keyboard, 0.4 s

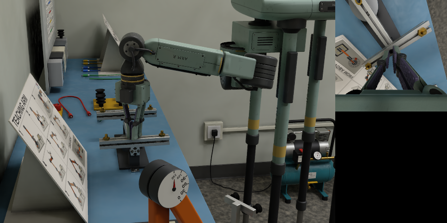R -94 489 1279, 0 100 0, 91 0 -41, 8. Base. Camera 1452, 0 32 95, 100 -1 0

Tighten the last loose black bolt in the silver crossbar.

> a2 w1 e13 x8
